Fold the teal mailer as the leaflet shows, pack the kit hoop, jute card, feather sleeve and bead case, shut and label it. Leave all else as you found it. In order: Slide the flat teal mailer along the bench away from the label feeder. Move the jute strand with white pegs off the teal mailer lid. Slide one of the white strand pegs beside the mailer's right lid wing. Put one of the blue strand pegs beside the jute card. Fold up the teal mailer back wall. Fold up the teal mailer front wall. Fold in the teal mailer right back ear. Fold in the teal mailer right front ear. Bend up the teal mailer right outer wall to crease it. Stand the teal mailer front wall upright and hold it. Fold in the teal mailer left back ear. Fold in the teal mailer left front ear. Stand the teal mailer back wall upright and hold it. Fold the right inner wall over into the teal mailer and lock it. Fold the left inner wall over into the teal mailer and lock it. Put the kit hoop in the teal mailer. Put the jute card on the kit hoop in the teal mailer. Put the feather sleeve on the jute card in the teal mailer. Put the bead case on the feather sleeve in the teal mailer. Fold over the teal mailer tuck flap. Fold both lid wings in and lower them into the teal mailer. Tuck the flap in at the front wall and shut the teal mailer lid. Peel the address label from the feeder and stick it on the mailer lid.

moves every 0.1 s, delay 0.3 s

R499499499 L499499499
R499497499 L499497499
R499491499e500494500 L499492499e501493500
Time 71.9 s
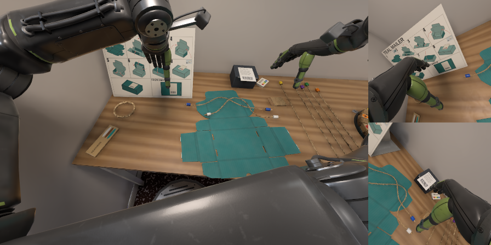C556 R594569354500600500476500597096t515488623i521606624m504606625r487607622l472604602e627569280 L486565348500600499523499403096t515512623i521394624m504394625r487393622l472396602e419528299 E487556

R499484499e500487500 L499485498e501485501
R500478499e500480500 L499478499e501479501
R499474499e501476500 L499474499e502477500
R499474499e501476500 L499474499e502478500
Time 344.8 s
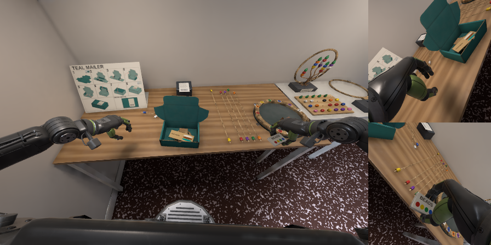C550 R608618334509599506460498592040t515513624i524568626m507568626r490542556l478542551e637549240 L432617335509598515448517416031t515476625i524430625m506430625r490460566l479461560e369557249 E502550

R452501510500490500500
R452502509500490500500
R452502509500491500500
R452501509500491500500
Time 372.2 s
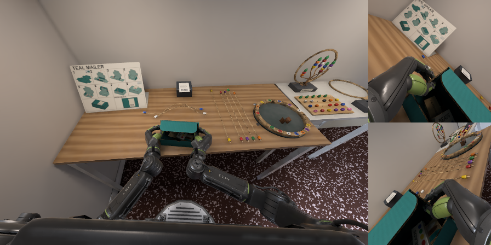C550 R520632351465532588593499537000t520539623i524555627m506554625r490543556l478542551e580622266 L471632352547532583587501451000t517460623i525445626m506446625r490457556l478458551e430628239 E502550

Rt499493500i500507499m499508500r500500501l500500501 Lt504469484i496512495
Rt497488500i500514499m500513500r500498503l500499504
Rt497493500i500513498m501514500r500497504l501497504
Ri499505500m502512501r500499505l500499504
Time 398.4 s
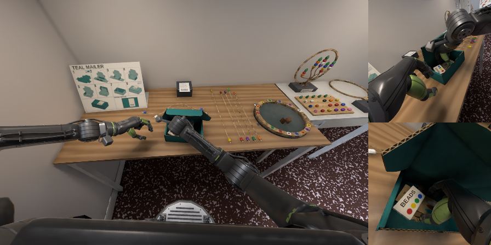C550 R500645361498600506532495594050t515514625i524578625m506580625r490540566l479539560e554612288 L457622338547588506445534424031t515476624i523430625m507430626r490460567l478461559e377545274 E502550

Rt500501500i500499500m500499500
R501502498t500506499i499497499m500498499r500501499l500500499
R504502498t500512498i499495499m500497499r500500497l500500497
R507501498t500513498i499494499m500495499
R510501498r500500497
R511501499t501511499i500493500m500494500r500500497l501501498
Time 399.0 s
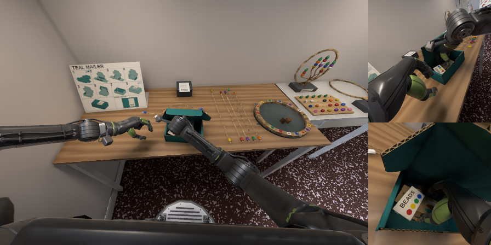C550 R500645361498600506532495595047t515515625i524576625m506578625r490540565l479539559e554612288 L457622338547588506445534424031t515476624i523430625m507430626r490460567l478461559e377545274 E502550

R511501499l501501498
R510501499r500500497l501501498
R507501499i499494499r500500497l500500498
hold
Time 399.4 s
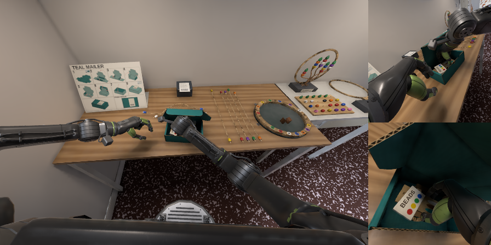C550 R503645361498600506532495595045t515516624i524575625m506577625r490540562l479539556e556613287 L457622338547588506445534424031t515476624i523430625m507430626r490460567l478461559e377545274 E502550

Rr500501498l500500498
hold
Rt501510499i499496499m500497499
Rt500503500i500499500m500499500r500499500
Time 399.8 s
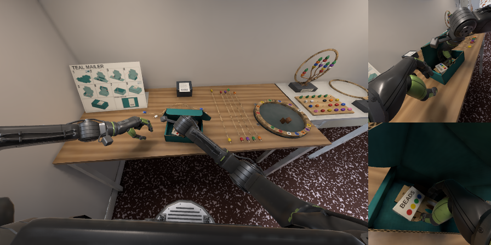C550 R505645361498600505532496595045t515515624i524574626m506576625r491540558l479540553e558613287 L457622338547588506445534424031t515476624i523430625m507430626r490460567l478461559e377545274 E502550

R501502498t500499500i500501500m500501500r500499501l500500501
Rt500497500i500503500m500503500
Rt500495500i500506500m500505500
R501502499t500494500i500511500m500507500r500500502l500500502
Rt500496500i500512500m500505500r500499503l500500503
Rt500499500i500510500r499501505l500500503
Rt500501500l500500503
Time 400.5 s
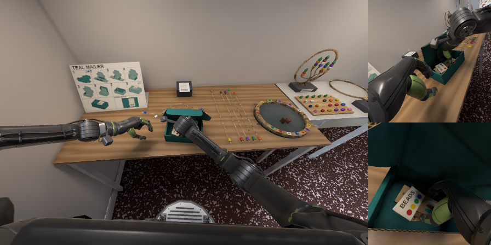C550 R505645361498600506532496595053t515511625i524577625m507580625r491540559l479540553e558613287 L457622338547588506445534424031t515476624i523430625m507430626r490460567l478461559e377545274 E502550

Rr500501503
Rt500501500r500500502l500500502
R502497498503499501500i500501500r500500502
R502490497508497502500m500499500l501499502
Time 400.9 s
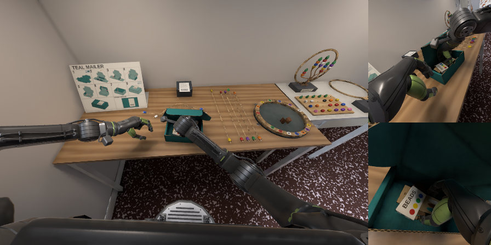C550 R505645361498600506532495595062t515509625i524587625m507584625r490540564l478540557e558613287 L457622338547588506445534424031t515476624i523430625m507430626r490460567l478461559e377545274 E502550

R503486496512494504500t500511500i500488500m500488500
R506488497513491506500i500487500
R508492498513488508500t500511500i500488500m500489500
R508493500513487508500t500503500i500495500m500495500
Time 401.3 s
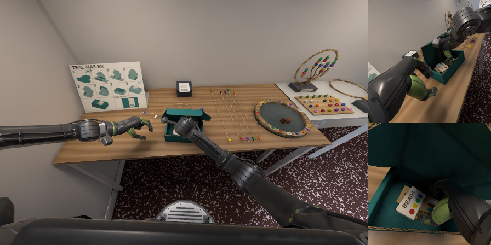C550 R506643360496599513530489595061t515509625i524588625m507584625r490540566l479540559e563615284 L457622338547588506445534424031t515476624i523430625m507430626r490460567l478461559e377545274 E502550

R508493500513487507500t500503500i500495500
R508494500512486507500t500503500i500495500
R509494499512486508500t500503499i500498500m500498499l500500499e534495488
R510493497511486508500t501508499i499497500m500496499r500500498l500500498
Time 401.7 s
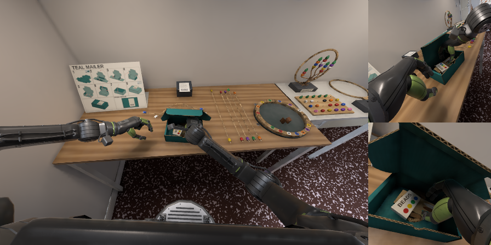C550 R507640361483595528517475595037t515521625i524575625m507571625r490540566l479539560e573617279 L457622338547588506445534424031t515476624i523430625m507430626r490460567l478461559e377545274 E502550

R514490489505485508500t500501500i500499500m499500500r500500501l500499500
R520486479497485507500t500497500i500501500m500503500r500500501l500500501
R525483474493484507500t500494500i500503500m500505500r500500501 L501498503498496498500t500503500i500497500m500497500
R528484473493483507500t500496500i500503500m500504500 L500497508496490496500
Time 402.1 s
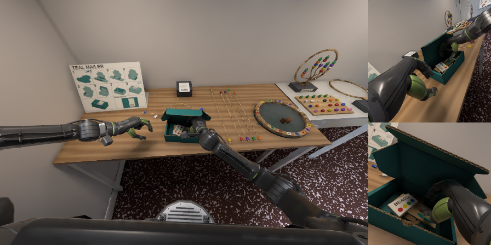C550 R511637361464585538499459591028t515526624i523570625m507568625r490540565l479539559e592614273 L457622338547588506445534424031t515476624i523430625m507430626r490460567l478461559e377545274 E502550

R530487478498483507500 L500496512495486494500
R530490485504484508500 L500495512495485494500
R529493491507485509500 L499495512495485494500
R530494494509486509500 L498495512495485494500
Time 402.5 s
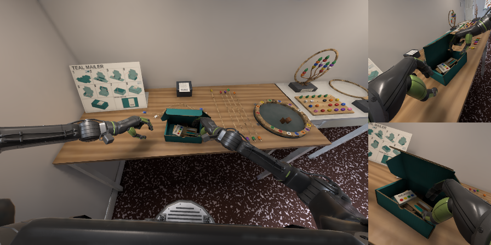C550 R521630350449583522481465592036t515521624i524573625m506573625r490540566l479539560e613598269 L457622341550586507454533418036t515479624i523428625m507427626r490460567l478461559e375550272 E502550

R532493498508491510500 L498495513495485493500
R532490502503500511500e513476495 L499494514495485493500
R524489504497507510500 L500494514495485493500
R512491505493512507500 L500495512495485494500
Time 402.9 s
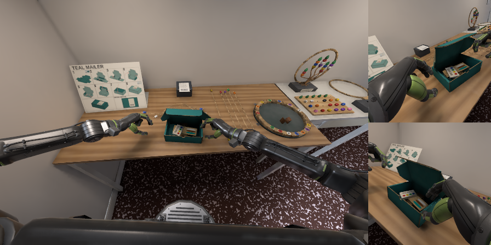C550 R533627347435574518468452582037t515521624i524573625m506573625r490540566l479539560e625579269 L457620346555583512477529407037t515479624i523427625m507427626r490460567l478461559e374562267 E502550

R505492507492514505500 L499495512495485494500
R503493507491515504500 L499495513495485493500
R504493509490517504500 L499495513495485493500
R505493509490517504500e480537485 L500496513494485493500
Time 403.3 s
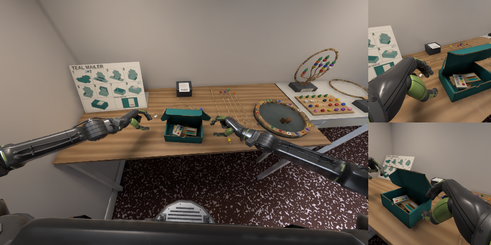C550 R541623349429566523485453587037t515521624i524573625m506573625r490540566l479539560e626584261 L456619352560578518501522403037t515479624i523427625m507427626r490460567l478461559e375569267 E502550

R506492509490517504500 L500496513494485493500
R505491509490517504500 L500495513495485494500
R505492508490517504500 L500495512495485494500
R505492508491517504500 L500495512494485493500e509507512
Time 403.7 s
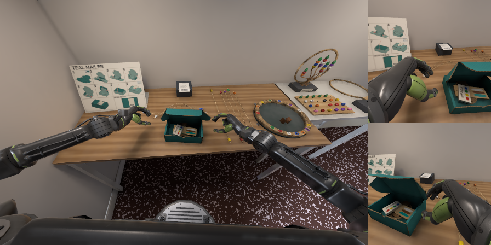C550 R543620353431566530509466594037t515521624i524573625m506573625r490540566l479539560e618599254 L456617359563573526525513404037t515479624i523427625m507427626r490460567l478461559e378573270 E502550

R504492508491517504500 L500496510495487494500e508505512
R504492509490517504500 L501497505498493497500
R504492509490516504500
R504491508490516503500 L500498499
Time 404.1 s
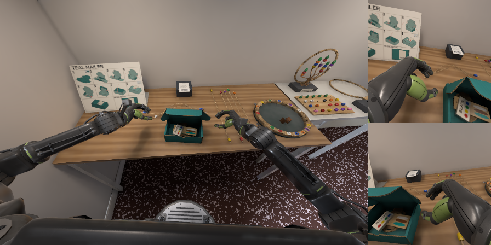C550 R545618358435567537534482592037t515521624i524573625m506573625r490540566l479539560e609609255 L456615365563570534546502411037t515479624i523427625m507427626r490460567l478461559e381577275 E502550

R503493506492514503500
R502496503496508502500
hold
hold
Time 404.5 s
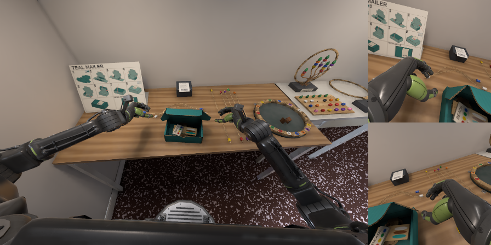C550 R547615361440569541553496584037t515521624i524573625m506573625r490540566l479539560e602612261 L456615366563569536550500413037t515479624i523427625m507427626r490460567l478461559e382577275 E502550

hold
hold
R491507495504501506500 L511506490502495496500
R482514492509502511500 L521513482505490492500
R478516495509502511500 L526515478507489490500
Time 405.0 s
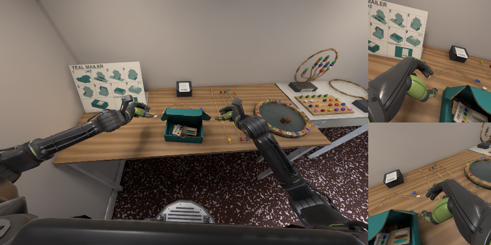C550 R548614362442569543559500581037t515521624i524573625m506573625r490540566l479539560e600613263 L456615366563569536549500413037t515479624i523427625m507427626r490460567l478461559e382577275 E502550

R478512504506502508500 L525513482507490491500
R479510512 L523510495505493493500
R481508515 L520507509503496496500
R489504510 L517505516
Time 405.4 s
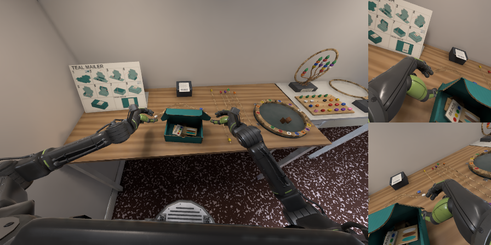C550 R540619361435557550561500579037t515521624i524573625m506573625r490540566l479539560e591621256 L464620360564559549560500420037t515479624i523427625m507427626r490460567l478461559e387590272 E502550

Re499498503 L515503515e516506515
R501498498 L510501508
L504499502
hold
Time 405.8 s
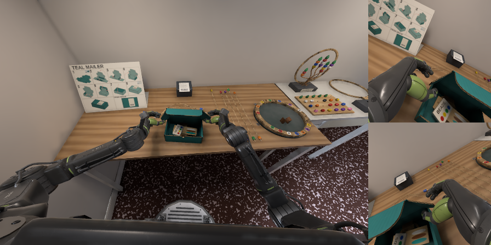C550 R533622366434555551562501579037t515521624i524573625m506573625r490540566l479539560e586622258 L472623363564554554564500424037t515479624i523427625m507427626r490460567l478461559e395597277 E502550

Rt500505500i500495500m500496500 Lt500494500i500505500m500506500
hold
R500499500t500505500m500496500 Lt500494500i500505500m500506500
Rt500504500i500495500m500496500 Lt500495500i500505500m500506500
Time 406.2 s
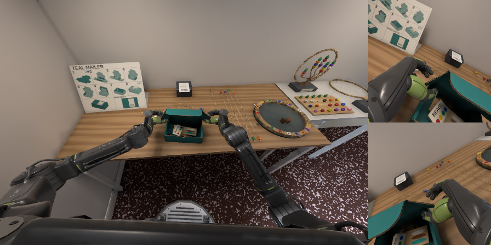C550 R533622366434555551562500579037t515521624i524573625m506573625r490540566l479539560e586622259 L474624365564554554564500423037t515479624i523427625m507427626r490460567l478461559e396598278 E502550

Rt500504500m500496500 Lt500495500i500505500m500506500
Ri500495500m500496500 Lt500496500i500505500m500506500
Rt500504500i500495500m500496500 Lt500496500i500505500m500506499
Rt500504500i500495500m500496500 Lt500495500i500505500m500506499
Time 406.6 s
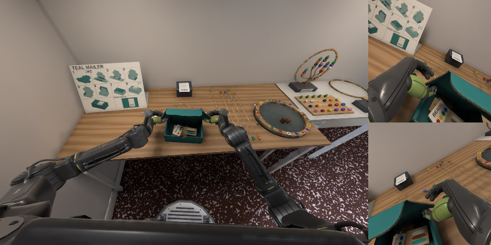C550 R533622366434555551562500579026t515526624i524567625m506569625r490540566l479539560e586622259 L474624365564554554564500423024t515473625i523433625m507434626r490460567l478461559e396597278 E502550

Ri500495500m500496500 Lt500495500i500505500m500506500
Rt500504500i500495500m500496500 Lt500495500i500505500m500505500
Rt499504500i500495500m500496500 Lt500495500i500505500m500505500
Rt499504500i500495500m500496500 Lt500495500i500506500m499500500
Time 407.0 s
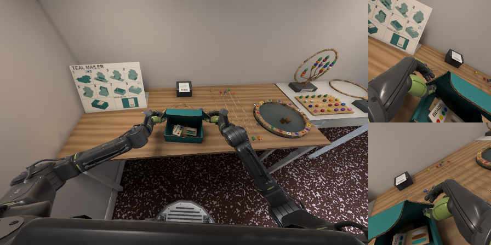C550 R533622366434555551562500579015t516532624i524560625m506563625r490540566l479539560e586622259 L474624365564554554564500423010t515466625i523440626m507443625r490460567l478461559e396597278 E502550

Rt500504500i500495500m500496500 Lt500500499i500506500
Rt500504500i500495500m500496500 Lt501489496i499505498m499507497r500499498
Rt500505500m500498500 Lt502478491i497510495m499514493r500500497l501500498
Rt501510497i499495498m500496498r500500499l500500499 Lt504469486i497513493m499517491r500500497
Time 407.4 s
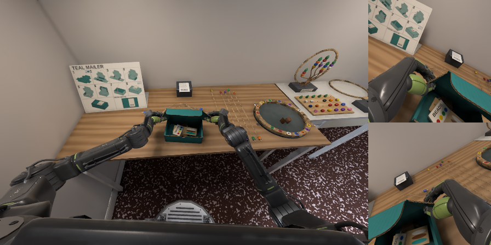C550 R533622366434555551562500579005t515536624i524555626m506558625r490540566l479539560e586622259 L474624365564554554564500423002t515462625i524445626m506445626r490460567l478461559e396597278 E502550

Rt503521491i497491495m499490495r500500497l501500497 Lr500500497l501500497
Rt504529485i496487493m499486492 Lr500500497
Rr500500497 Lt504471486r500500497l500500498
Rt505528486i497486494m499485492r500500497l501500497 Lr500500497l500500498
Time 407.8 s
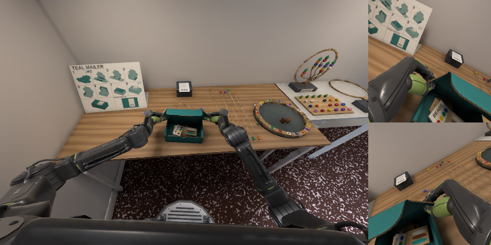C550 R533622366434555551562500579001t515538625i524551626m506557626r490540566l478539560e586622259 L474623365564554554564500424000t515461624i523448625m506446625r490460564l479460558e396597278 E502550

hold
Rt506528487i498487494r500500497 Lr500500497l500499498
Rt507529486r500500497l500500498
Rt508530486i497490495l500500498 Lr500499498l500499498
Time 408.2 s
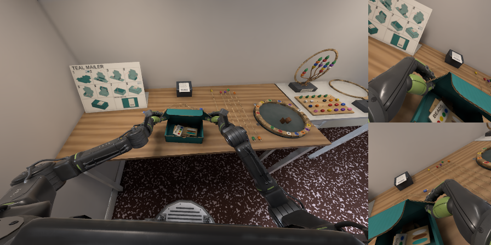C550 R533622366434555552562500579000t513539624i522549624m503556625r490540562l479539556e586622259 L474623365564554554565501424000t515460624i525448625m506446625r490460560l479460555e396598278 E502550

hold
R499501497500504500500r500501498l500501498 L503499498499496500500
R497503495500511501500 L508498496500489499500r499499499l500499499
R494503493500516501500 L512499495501485499500
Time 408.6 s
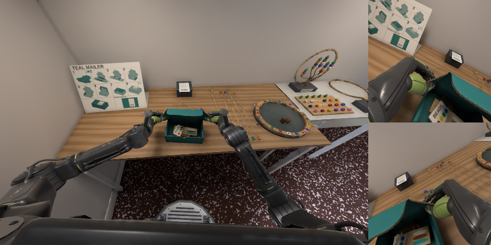C550 R533622366434555552562500579000t512538624i525547624m501555624r490540559l479539553e586622259 L474623365564554554564501424000t515460624i525448625m506446625r491460558l479459552e396598278 E502550

R491503493500517501500i496488494m504485492r499501499l500501499e462512493 L514499495502483498500
R489503494500517502500e468507497 L515500495503484497500t504472486i495514493r500499499
R487503495501517502500i494485493r500501499e472504500 L517502494505485495500
R483504495503516503500e475502501 L515502495505490496500
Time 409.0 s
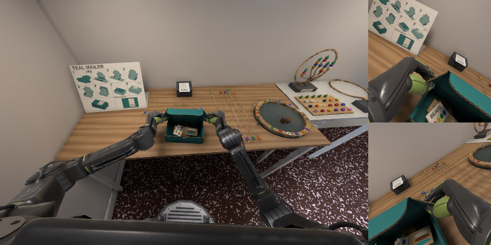C550 R532622365441554561572499570000t512539624i524549625m501555624r490540557l479540552e576626256 L476623365556554563574501433000t515460624i525447625m505447625r490459557l478458552e403603279 E502550

R480505495505514503500i492483492r500502499l500501500e478502502 L511501496
R483503496504509503500e484501502
R487502497501503502500t504527487i498480491m504488493e491500501
L507499499t502473487i496518492r500499500
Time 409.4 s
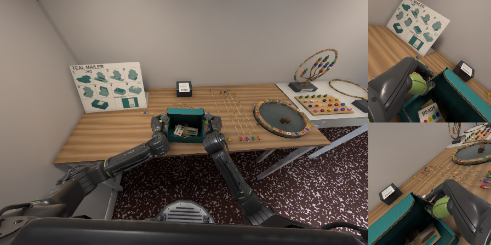C550 R528623364460550577588500547000t515540624i521554626m501553624r490542556l478541551e563628255 L479624363542548577588501452000t516460624i524445625m505447625r490458556l478458551e415612280 E502550

Rt500527487i494479490m503489494
Rt500526487i497477489m500489495
hold
Rt499526487i495479490m497490495
